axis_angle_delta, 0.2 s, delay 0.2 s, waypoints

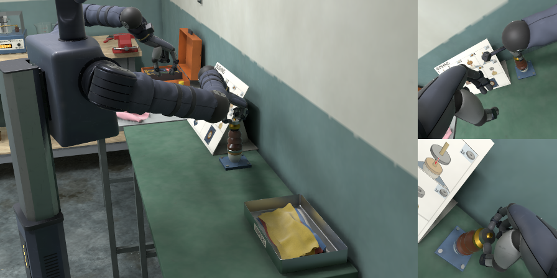R 632 75 163, 0 0 -100, 99 -17 0, 14, tips 13 27 107, 18 67 108, 6 46 63, -10 43 56, -22 42 51. L 423 199 363, 0 -5 -100, -100 0 0, 33, tips 16 -22 125, 24 -71 126, 6 -71 126, -10 -40 66, -22 -39 59. Base. Camera -378 -1454 843, 47 80 -37, 86 -51 -2

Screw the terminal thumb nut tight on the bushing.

right position: -0.1 0.0 0.0; rotation: 0.12 -0.30 0.95 0.3; gripper: 1.5; thumb: -0.1 -0.2 0.0; index: 0.0 0.1 0.0; middle: 0.0 -0.1 0.1; ring: 0.0 0.0 0.0; little: 0.1 -0.1 0.1
left position: 0.0 0.0 -0.1; rotation: -0.06 -0.34 0.94 0.3; gripper: 3.4; thumb: 0.0 0.0 0.0; index: 0.0 -0.1 0.0; middle: 0.0 0.0 0.0; ring: 0.0 -0.1 -0.1; little: 0.0 0.0 -0.1
base: 0.0 0.0 0.0
